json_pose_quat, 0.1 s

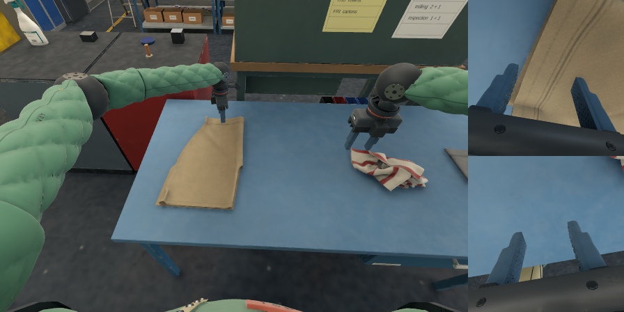R 586 -379 1033, -1 0 -100, -4 -100 0, 50. L 944 56 848, -5 -1 -100, -98 -19 5, 63. Base. Head 0 50. Camera 142 -4 1522, 64 0 -77, 0 -100 0
{"right": {"position": [0.586, -0.379, 1.033], "rotation": [0.002, -1.000, 0.021, 0.003], "gripper": 0.050}, "left": {"position": [0.944, 0.056, 0.848], "rotation": [0.018, 0.771, -0.636, -0.018], "gripper": 0.063}, "base": [0.000, 0.000, 0.000], "head": [0.001, 0.873]}

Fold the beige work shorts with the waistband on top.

{"left": {"position": [0.944, 0.049, 0.838], "rotation": [0.023, 0.719, -0.695, -0.020]}}
